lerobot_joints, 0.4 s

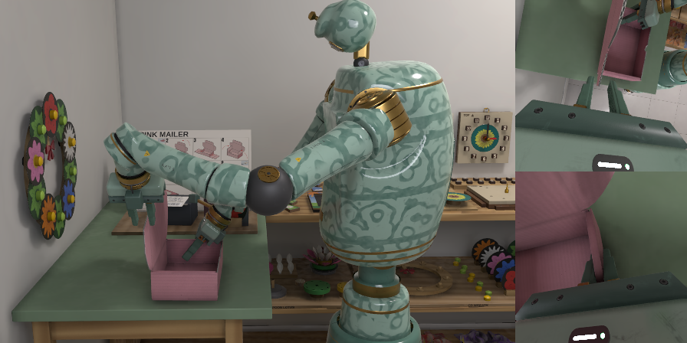R joints 36 14 -61 96 27 -94 91, 507 -46 29, 63 1 -78, 0 -100 -1, 9. L joints 68 38 -46 73 126 -116 -24, 565 230 219, -1 -50 -87, -100 1 0, 26. Torso joints 355. Base. Camera 315 1429 600, 0 -97 -22, -100 0 -1
{"right_j1.pos": 36.1, "right_j2.pos": 14.3, "right_j3.pos": -61.3, "right_j4.pos": 96.0, "right_j5.pos": 27.3, "right_j6.pos": -94.1, "right_j7.pos": 91.0, "right_grip.pos": 9, "left_j1.pos": 68.1, "left_j2.pos": 37.6, "left_j3.pos": -45.5, "left_j4.pos": 73.0, "left_j5.pos": 126.4, "left_j6.pos": -115.6, "left_j7.pos": -24.4, "left_grip.pos": 24, "t1.pos": 354.8, "forward.pos": 0.0, "left.pos": 0.0, "turn_left.pos": 0.0}

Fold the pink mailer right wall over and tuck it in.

{"right_j1.pos": 48.6, "right_j2.pos": 19.1, "right_j3.pos": -77.7, "right_j4.pos": 96.4, "right_j5.pos": 35.0, "right_j6.pos": -92.8, "right_j7.pos": 104.9, "right_grip.pos": 28, "left_j1.pos": 68.1, "left_j2.pos": 37.6, "left_j3.pos": -45.6, "left_j4.pos": 72.9, "left_j5.pos": 126.3, "left_j6.pos": -115.6, "left_j7.pos": -24.5, "left_grip.pos": 24, "t1.pos": 354.8, "forward.pos": 0.0, "left.pos": 0.0, "turn_left.pos": 0.0}
